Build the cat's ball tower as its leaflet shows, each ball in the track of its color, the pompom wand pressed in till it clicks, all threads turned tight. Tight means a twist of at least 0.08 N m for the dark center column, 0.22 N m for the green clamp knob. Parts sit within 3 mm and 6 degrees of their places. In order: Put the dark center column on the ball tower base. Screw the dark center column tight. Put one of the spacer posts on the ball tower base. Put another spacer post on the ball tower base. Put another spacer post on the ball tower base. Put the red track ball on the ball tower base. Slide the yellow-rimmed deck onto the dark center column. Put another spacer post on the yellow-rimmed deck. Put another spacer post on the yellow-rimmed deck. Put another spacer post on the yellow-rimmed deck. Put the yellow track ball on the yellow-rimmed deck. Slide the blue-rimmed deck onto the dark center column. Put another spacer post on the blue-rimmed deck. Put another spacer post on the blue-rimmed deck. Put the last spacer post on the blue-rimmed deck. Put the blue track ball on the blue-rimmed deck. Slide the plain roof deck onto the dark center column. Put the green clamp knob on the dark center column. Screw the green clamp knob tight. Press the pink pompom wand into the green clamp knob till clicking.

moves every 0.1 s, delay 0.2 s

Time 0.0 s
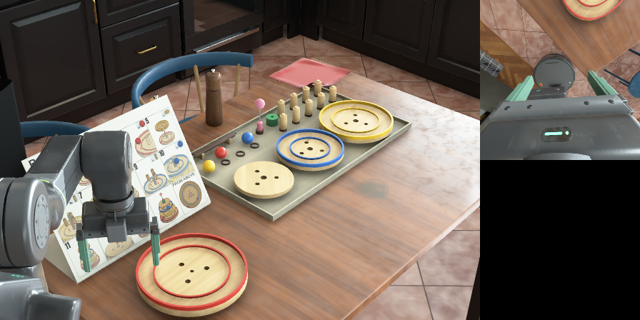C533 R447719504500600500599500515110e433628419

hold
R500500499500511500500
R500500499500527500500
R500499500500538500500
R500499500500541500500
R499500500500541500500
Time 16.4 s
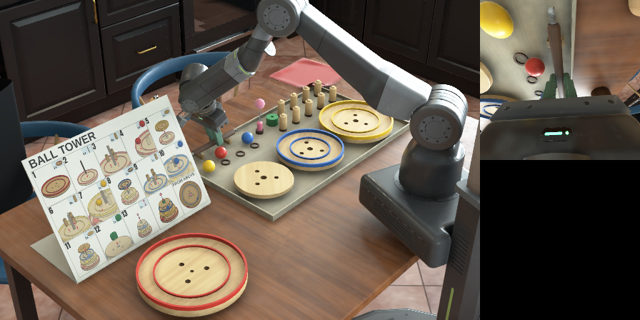C533 R481777704521595522427500568014e524658655

R505465477486494498500
R508477460484494498500
R510487449484494498500
R510492445484493499500
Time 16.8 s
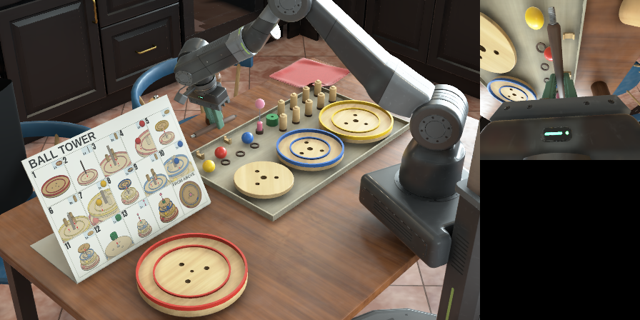C533 R483762697523597509422513562014e530649653

R511494444484493499500
R511495443483493500500
R510495443483493500500
R509495443483493501500
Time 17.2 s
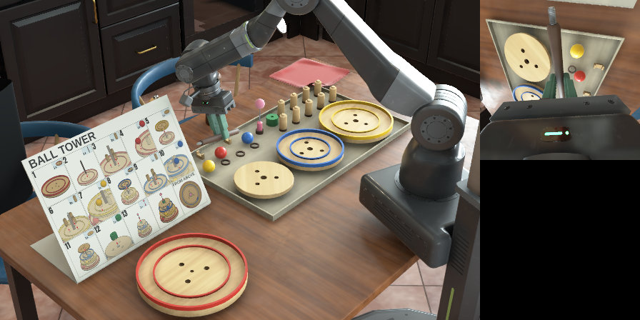C533 R487758674525596489417527549014e534642647

R507494443483493501500
R505494444483492501500
R502494445483492502500
R500494445483493503500
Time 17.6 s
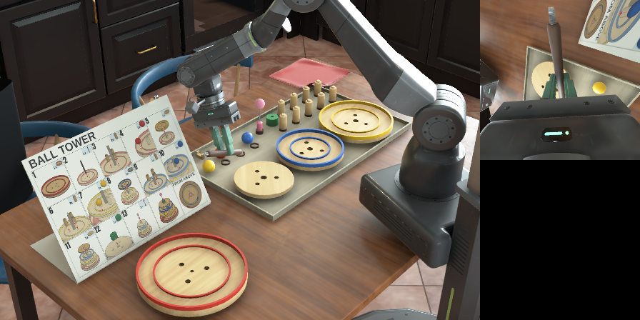C533 R491756650526591468412536532014e536638640

R498493446483493503500
R496493447483493504500
R493494448483493504500
R491494449483494505500
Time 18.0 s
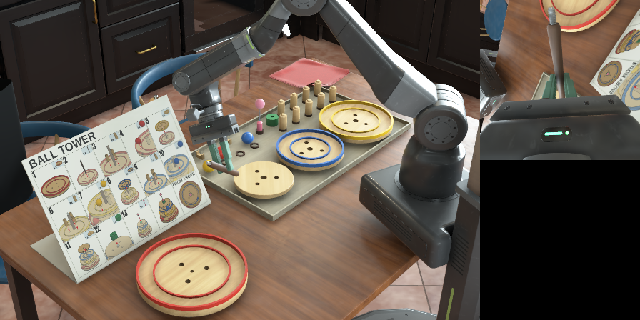C533 R490754627528582450408538512014e535637634

R489494449483494505500
R488493450483494505500
R486493451483494505500
R485494451483495506500
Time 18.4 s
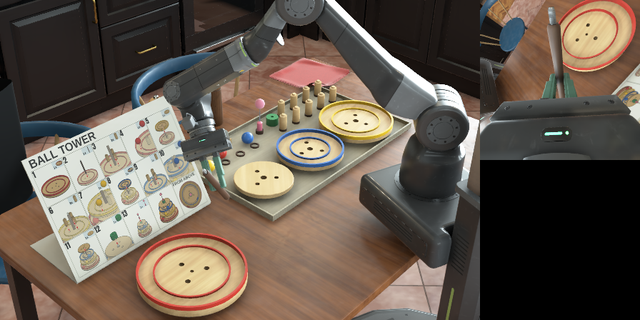C533 R486751605528570434406533494014e532640628

R484494451483495507500
R484493452483495507500
R484493453483496507500
R485495455483496507500
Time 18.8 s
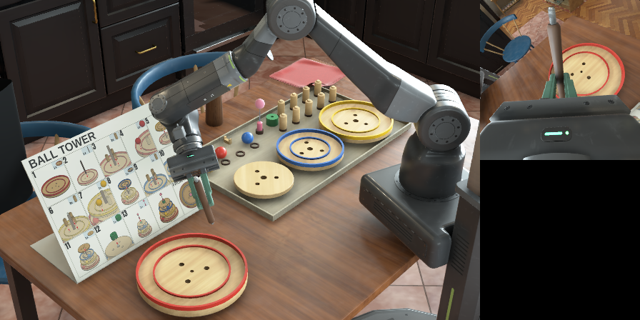C533 R479748584529554421405521479014e527646622

R489506465483496507500
R493517477484497507500
R497522489489499504500
R500520497495500502500
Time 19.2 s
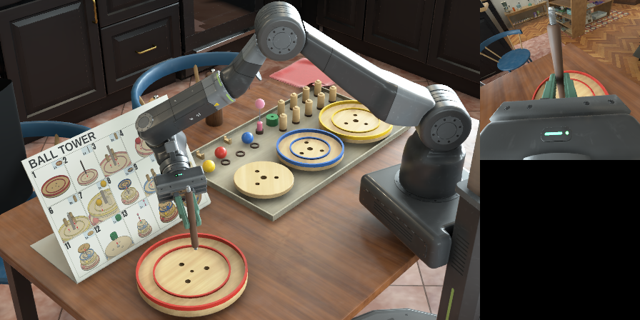C533 R474749567530537412405505469014e521655616

R501512500
hold
R502500500
hold
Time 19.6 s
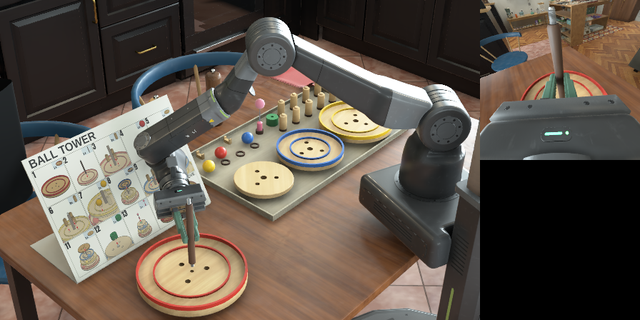C533 R473755566530531410405500469014e516664616

hold
hold
R500503500
R499506501
R499507501
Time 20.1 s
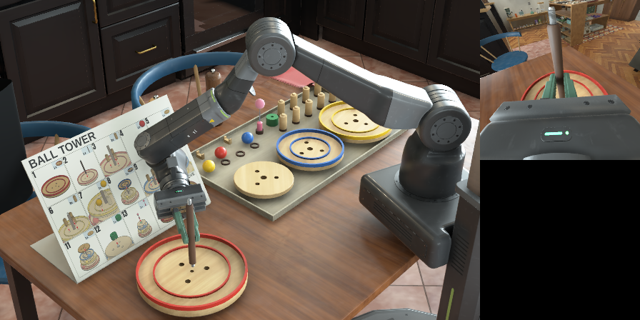C533 R473756566530531410405500469014e516664616

R500505501
hold
hold
hold
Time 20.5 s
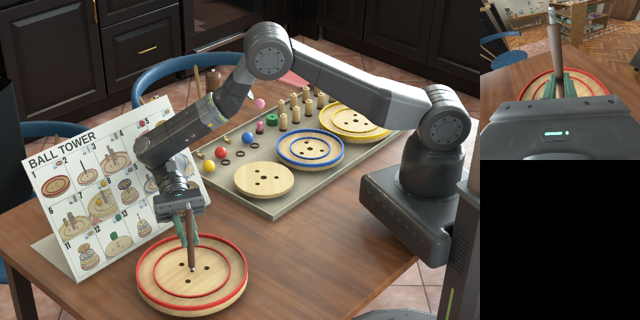C533 R473759566530531410405500469014e515666616

R501502500
R501505500499499501500
R501507500
R501506500500500500500
hold
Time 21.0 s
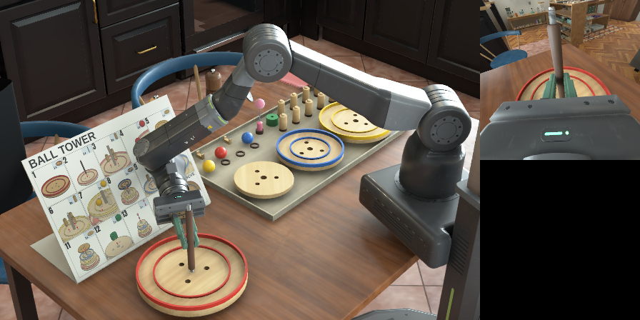C533 R473760566530531410405499468014e514667616

hold
R501501500500500500515
hold
hold
hold
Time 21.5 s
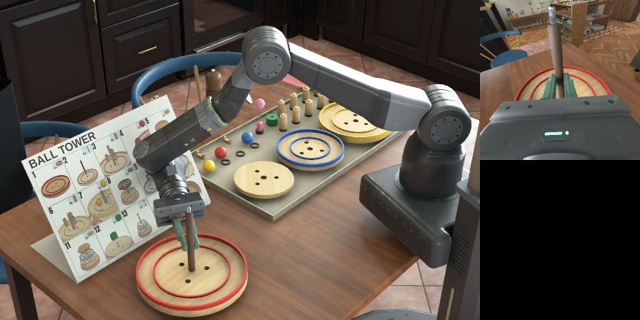C533 R473761566530530410405500468014e514669616

hold
hold
R501497500503500501500
R501494500508500502500
R501491499512500504500
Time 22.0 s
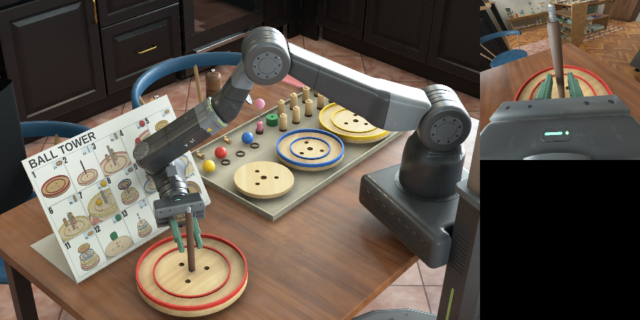C533 R473761566530530410405500468029e514669616

R501490500515500505500
R501488500518500505500
R501488500519500506500
R501488500518500506500
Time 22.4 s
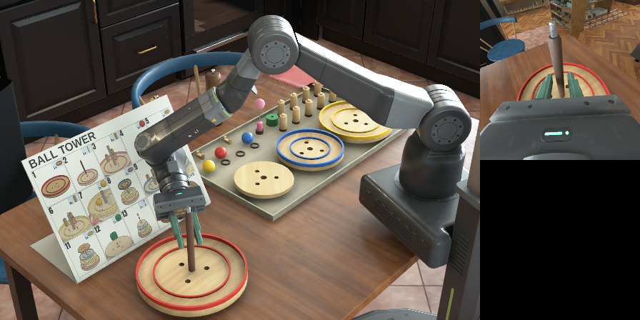C533 R473759566528546416405500468029e518660613

R501489501518500506500
R500489501518500506500
R501489501518500506500
R501491501519500506500
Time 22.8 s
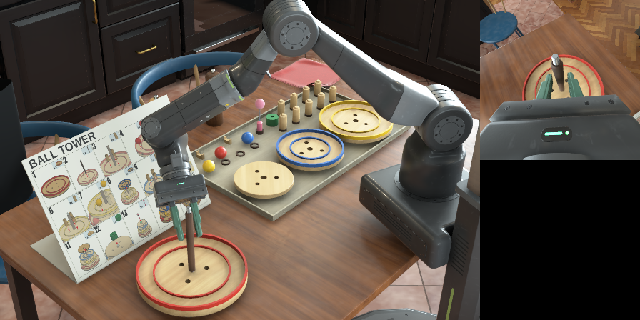C533 R473754566523569431405500468029e527647607

R501494501519500506500
R501497500518500506500
R500498501518500506500
R500499501518500505500
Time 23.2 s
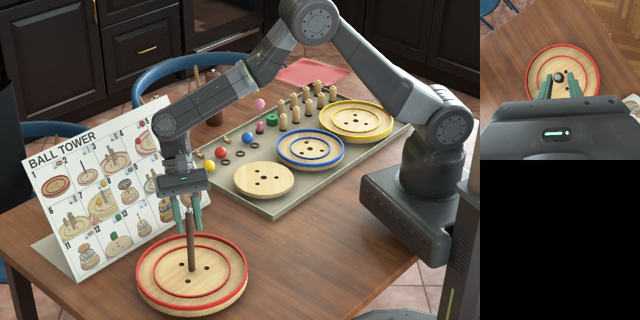C533 R473750567516587453405500468029e535639600

R501499501518500505500
R501500501518500506500
R501500502518500506500
R501500502515500505500
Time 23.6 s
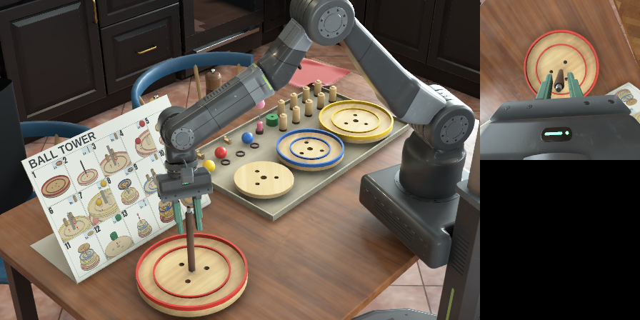C533 R473750567508597477405501468029e541636593

R500499501510500503500
R500499501506500502500
hold
hold
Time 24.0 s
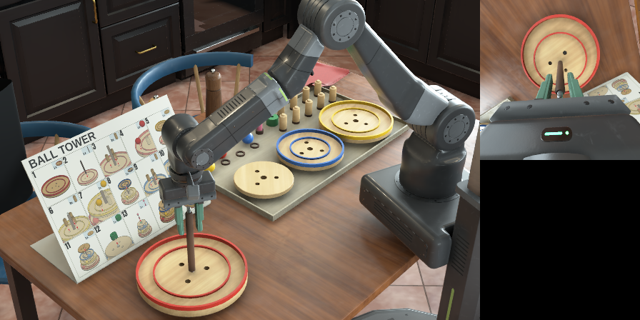C533 R473750567501600498405500469029e544635587

hold
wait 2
R501500502
R501501502
hold
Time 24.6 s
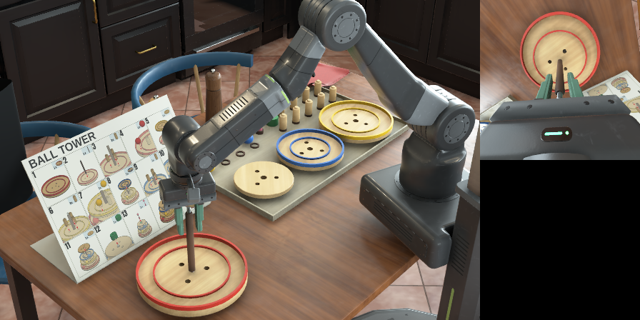C533 R472750567500600500405500468029e544635586

hold
hold
R500499501499500500493
R500498501499500500470
hold
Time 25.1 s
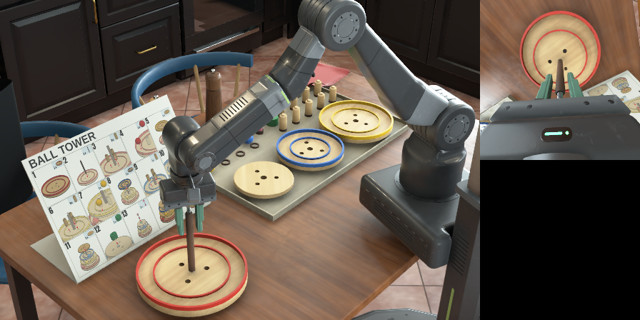C533 R473750567500600500405500468029e544636586

hold
hold
R501499501500504500500
R501499501500522500500
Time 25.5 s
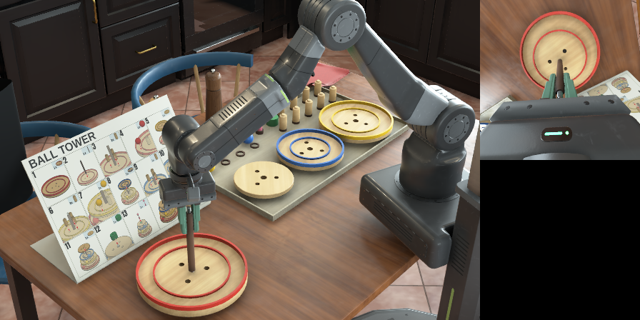C533 R472750568500600500405500469015e544635587

R501499501500541500500
R501499501500550500500
R501499500500552500500
R501499500500552500500
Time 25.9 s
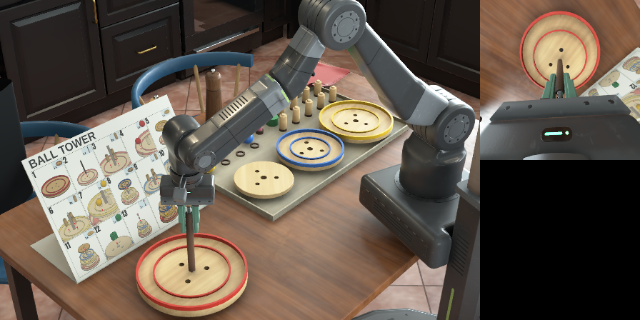C533 R472750568500600499400500509015e544635587

R500499501499552500500
R500499501499553500500
R500499501500553500500
R500499501500552500500
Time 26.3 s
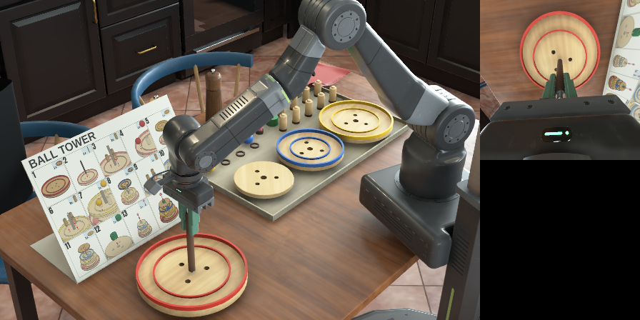C533 R473750568500600499435500576015e544635587

R500499501499552500500
R500499501499552500500
R500499501499553500500
R500499501499553500500
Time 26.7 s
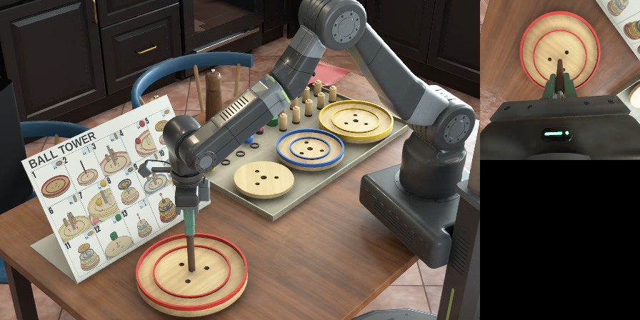C533 R473750567500600500508500600015e544635587

R500499501499552500500
R500499501499552500500
R500499501499553500500
R500499501499553500500
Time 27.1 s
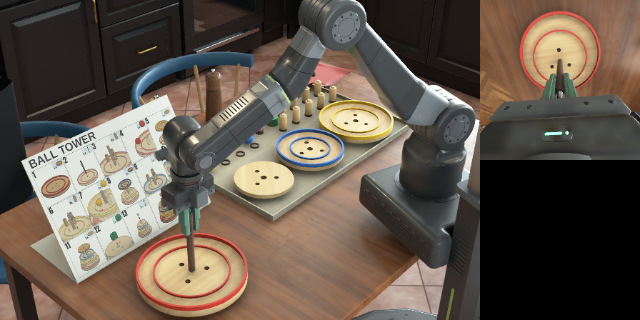C533 R473750567500600500576500566015e544635586

R500499501499552500500
R501499501499552500500
R501499502499552500500
R501499502499552500500
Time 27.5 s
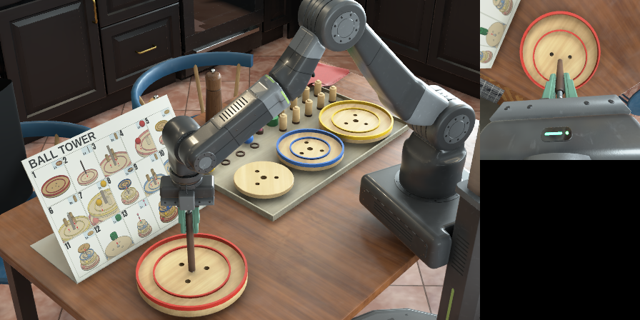C533 R472750567500600500600500493015e544636586

R501499501499549501500
R501499501499531501500
R501499501500512500500
R501499501500502500500
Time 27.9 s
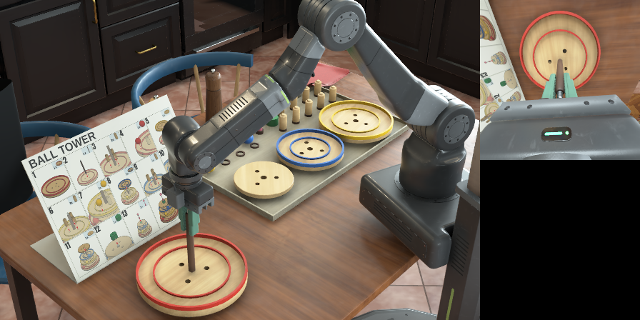C533 R472750567500600500570500429015e544635586

hold
R501499502500499500510
R501499502500500500508
hold
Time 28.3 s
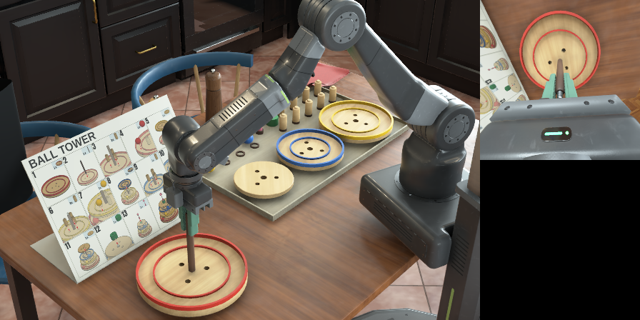C533 R472750567500600500567500426015e544635586

hold
hold
hold
R501500500500496500500
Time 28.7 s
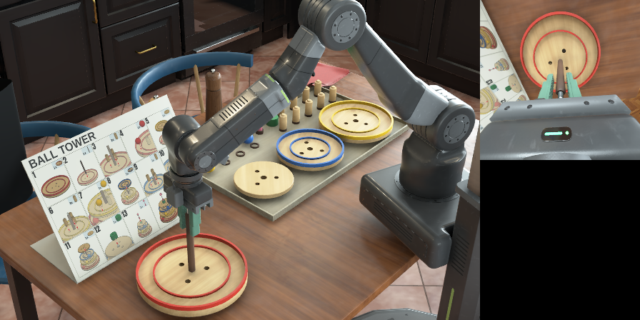C533 R472750568500600500567500426023e544635587

R501500500500477500500
R501500500500456501500
R500499501500447501500
R500499501500445500500
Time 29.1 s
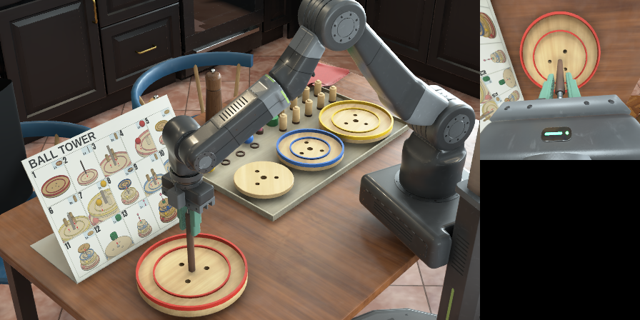C533 R472750568500600500582500443023e544635586

R500499501500445500500
R501499501500445500500
R501499501500444500500
R501499501500444500500
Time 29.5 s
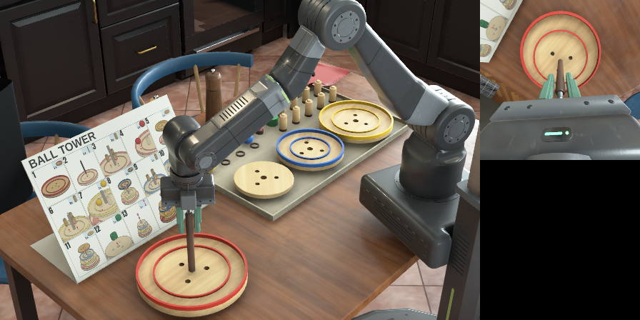C533 R472750568499600500598501521023e544635587

R501500500500445500500
R501500500500445500500
R501499501500445500500
R500499501500445500500
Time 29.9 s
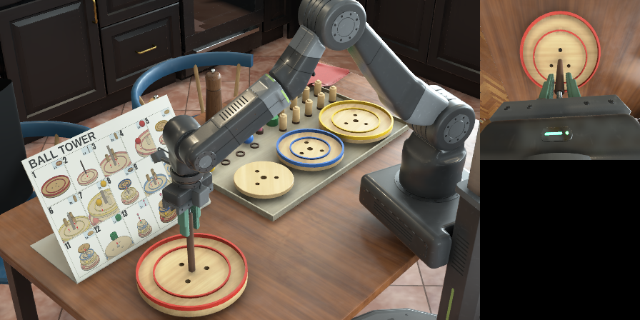C533 R473750567500600499551501586023e544635587

R500499501500445501500
R501500501500445501500
R501499501500445500500
R501499500500444500500
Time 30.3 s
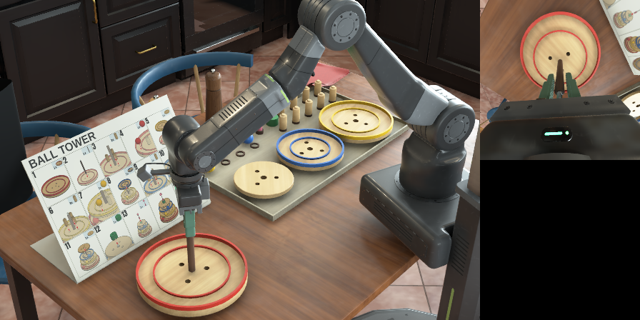C533 R472750568500600499472501596023e544635587

R501500501500444500500
R501500501500445501500
R500499501500445501500
R500499501501445501500
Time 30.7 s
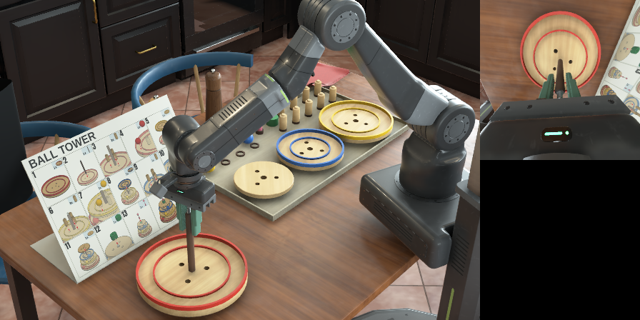C533 R473750568501600499410501544023e544635587

R501499501501445500500
R501500500500445500500
R501499500500445500500
R501499501500445500500
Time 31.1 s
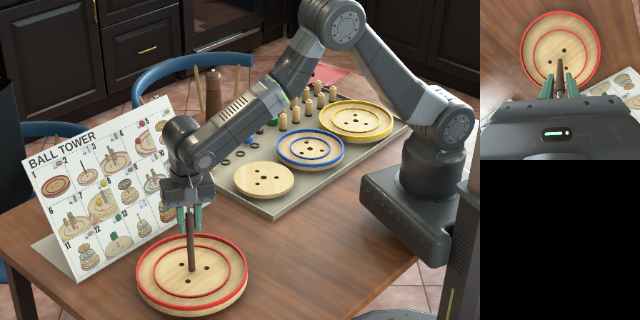C533 R472750568500600500407500464023e544635587

R501499501500444500500
R500500501500445501500
R500500501500445501500
R501499501500448500500
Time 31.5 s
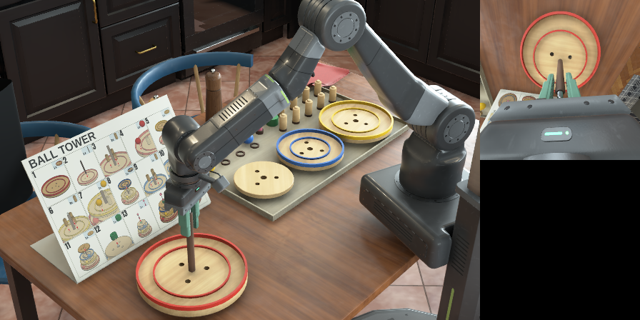C533 R472750568500600500463500407023e544636586

R501499501500467500500
hold
hold
hold
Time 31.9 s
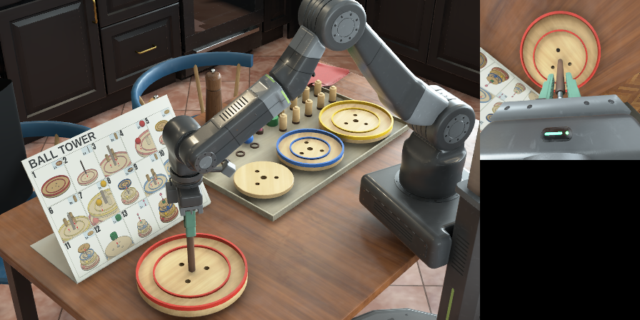C533 R472750568500600500521500402023e544635586

R501499501500500500477
hold
hold
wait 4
R500500501
